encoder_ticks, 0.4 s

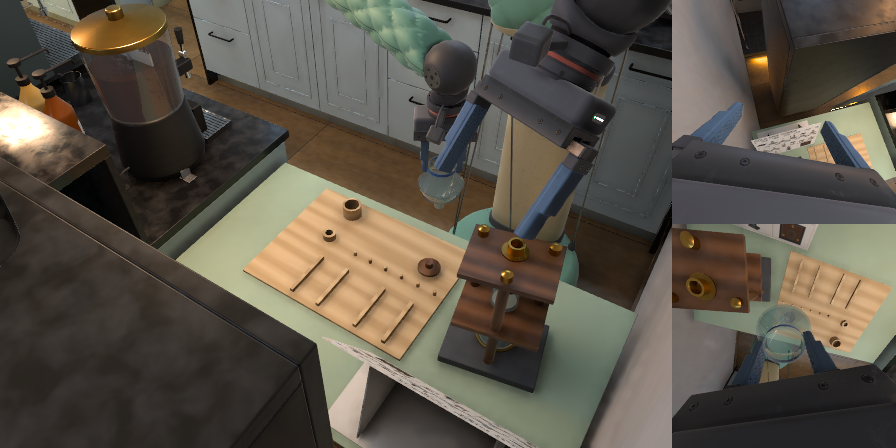R joints 99 21 -104 98 -83 79 -135, 760 61 433, 0 0 -100, 50 -87 0, 53. L joints 124 -12 134 51 71 62 123, 1131 296 773, 56 -20 -81, -40 -91 -6, 110. Torso joints 901. Camera 1534 449 1164, -53 -46 -72, -60 80 -7
3177,2287,867,3162,1102,2942,516,53,3456,1908,3570,2629,2854,2756,3449,110,901

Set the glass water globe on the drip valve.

3184,2178,901,3069,1129,2971,532,45,3456,1908,3571,2629,2854,2756,3448,110,901
